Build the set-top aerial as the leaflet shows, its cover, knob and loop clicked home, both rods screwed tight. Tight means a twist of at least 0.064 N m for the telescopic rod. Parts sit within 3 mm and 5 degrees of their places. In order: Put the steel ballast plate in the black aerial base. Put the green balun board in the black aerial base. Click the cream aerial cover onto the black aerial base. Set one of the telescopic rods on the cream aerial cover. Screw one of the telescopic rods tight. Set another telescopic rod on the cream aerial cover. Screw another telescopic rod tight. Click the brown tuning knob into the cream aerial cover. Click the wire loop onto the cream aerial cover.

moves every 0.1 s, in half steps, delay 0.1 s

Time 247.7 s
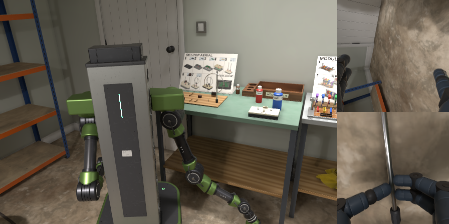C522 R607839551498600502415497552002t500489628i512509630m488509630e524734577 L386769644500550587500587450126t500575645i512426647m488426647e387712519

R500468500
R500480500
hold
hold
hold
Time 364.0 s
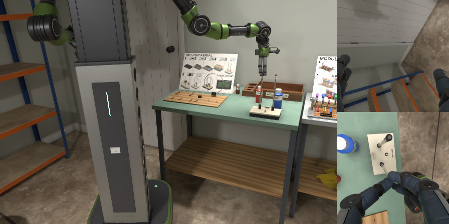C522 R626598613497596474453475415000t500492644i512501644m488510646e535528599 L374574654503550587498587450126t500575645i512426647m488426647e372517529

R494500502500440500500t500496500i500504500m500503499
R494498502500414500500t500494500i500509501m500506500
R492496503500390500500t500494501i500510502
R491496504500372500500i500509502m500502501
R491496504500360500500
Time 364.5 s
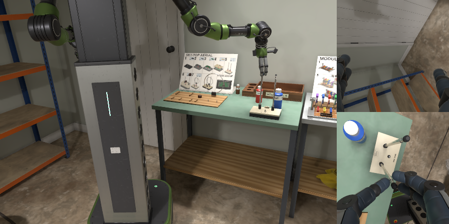C522 R625599613509596474495475403010t500486645i512509645m488516646e535528598 L374574654503550587498587450126t500575645i512426647m488426647e372517529

R491498504500356500500i500503501
R491498501501354502500i500502501
R490498500501356502500
R490496497501356502500i500501500
R489498495501356502500
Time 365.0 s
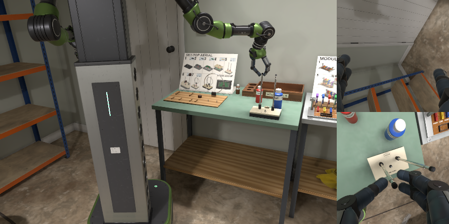C522 R625598614527596494580474445015t500483646i512515647m488516647e539525598 L374574654503550587498587450126t500575645i512426647m488426647e372517529

R491496494498354501500
R491498494498354501500
R494496495498354501500
R495498493498354501500
R497496492498354501500
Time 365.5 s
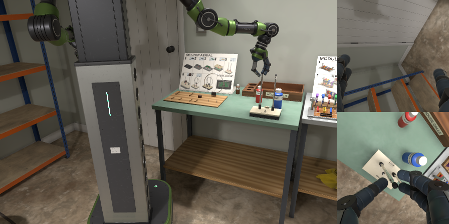C522 R623598613519596520587474542015t500483646i512515647m488516647e544521599 L374574654503550587498587450126t500575645i512426647m488426647e372517529

R497498492498354501500
R500496493498356501500
R503496493497356500500
R504496495499354498500
R504498495499354498500
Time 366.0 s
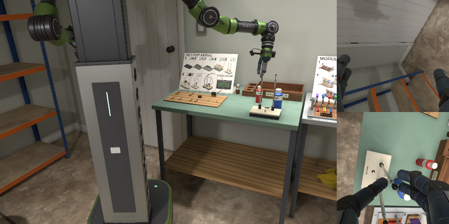C522 R623598612492596526508474596015t500483646i512515647m488516647e546519601 L374574654503550587498587450126t500575645i512426647m488426647e372517529

R505498497499354498500
R505498497499358498500
R506498498499370498500
R504498499499386498500
R504498502499412498500
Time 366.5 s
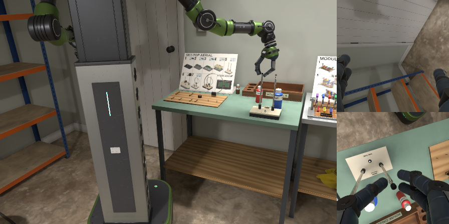C522 R624598611473596506421474556015t500483646i512515647m488516647e542523602 L374574654503550587498587450126t500575645i512426647m488426647e372517529

R503498500500436497500
R500498500502462499500
hold
hold
R497498500500500500500
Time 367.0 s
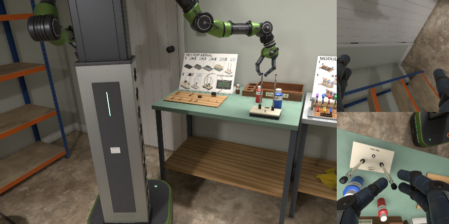C522 R625598611474596494404475515015t500483646i512515647m488516647e539525601 L374574654503550587498587450126t500575645i512426647m488426647e372517529

hold
hold
R498498501t500505500i500495500m500495500
hold
Rt500505500i500495500m500494500
Rt500505500i500495500m500494500
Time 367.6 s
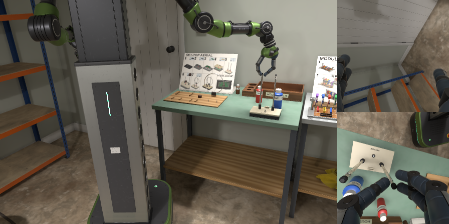C522 R625598611474596494404475515007t500487646i512512647m488512647e539525602 L374574654503550587498587450126t500575645i512426647m488426647e372517529

Rt500505500i500495500m500494500
Rt500505500i500495500m500499499
R500498500t500503499i500499499m500496498
Rt500507496i500496498m500492496
Rt500511494i500494496m500488495
